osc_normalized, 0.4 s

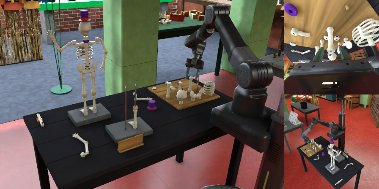R 590 -143 108, -34 51 -79, -83 -56 0, 51. Base. Camera -631 1096 814, 74 -52 -44, -56 -83 3

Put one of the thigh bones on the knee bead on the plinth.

[0.003, 0.003, -0.007, -0.011, 0.000, 0.001, 0.80, 0.000, 0.000, 0.000]
